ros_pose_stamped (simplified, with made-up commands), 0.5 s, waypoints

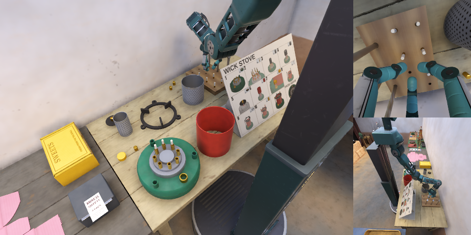R 469 -208 100, 0 1 -100, 72 69 0, 23, tips 0 -20 153, 18 10 153, -17 10 152. Base. Camera -197 460 707, 58 -37 -72, -61 -79 -9
pose: {position: {x: 0.4687, y: -0.2084, z: 0.0999}, orientation: {x: -0.391, y: -0.920, z: -0.003, w: 0.002}}
gripper: {position: 0.0234}
thumb: {thumb_x: 0.0000, thumb_y: -0.0198, thumb_z: 0.1525}
index: {index_x: 0.0176, index_y: 0.0102, index_z: 0.1525}
middle: {middle_x: -0.0172, middle_y: 0.0099, middle_z: 0.1525}
base: {forward: 0.0000, left: 0.0000, turn_left: 0.000}

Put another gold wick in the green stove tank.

pose: {position: {x: 0.4533, y: -0.2259, z: 0.0920}, orientation: {x: -0.441, y: -0.897, z: -0.002, w: 0.002}}
gripper: {position: 0.0235}
thumb: {thumb_x: 0.0000, thumb_y: -0.0197, thumb_z: 0.1526}
index: {index_x: 0.0173, index_y: 0.0104, index_z: 0.1526}
middle: {middle_x: -0.0169, middle_y: 0.0099, middle_z: 0.1525}
base: {forward: -0.0002, left: 0.0000, turn_left: 0.000}
